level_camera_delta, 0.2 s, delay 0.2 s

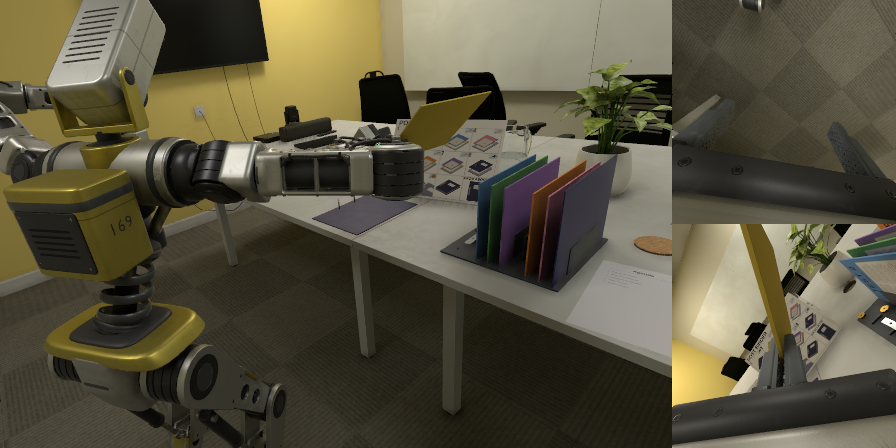R 143 233 1004, 76 4 65, 47 67 -58, 4. L -615 273 1128, 0 100 0, -95 0 31, 110. Base. Camera 548, -4 40 91, 99 10 0

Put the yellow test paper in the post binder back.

R444538572520500518496 L500500500 B500500500
